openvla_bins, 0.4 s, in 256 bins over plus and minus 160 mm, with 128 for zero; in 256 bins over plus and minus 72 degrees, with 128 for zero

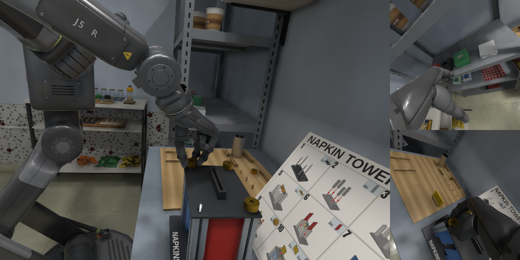R -9 69 476, -9 95 30, 76 -13 63, 17, tips 15 30 124, 24 61 126, 6 63 125, -10 43 56, -22 42 51. L -324 -411 1211, -9 95 30, -88 6 -46, 96, tips 15 12 123, 21 -106 124, 4 -106 125, -13 -107 122, -28 -104 102. Base. Camera 399, 9 -95 -30

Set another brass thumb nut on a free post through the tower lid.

128 128 128 127 142 132 42 127 117 130 129 136 131 128 135 130 128 128 128 128 128 128 128 128 128 128 128 128 255 128 128 128 128 128 128 128 128 128 128 128 128 128 128 128 128 128 128
